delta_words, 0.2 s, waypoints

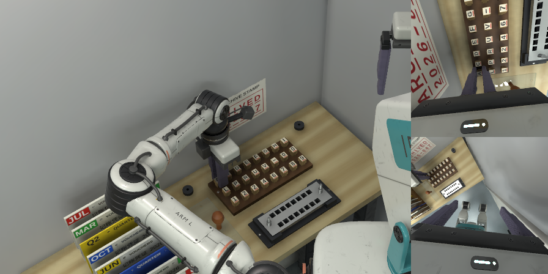R 322 961 902, 0 100 0, 100 0 -10, 128. L -79 1336 989, 0 100 0, 56 0 -83, 16. Camera 2149, -7 76 64, 100 9 0

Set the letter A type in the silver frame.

R right 0 L right 3 up 29 near 2 close 16
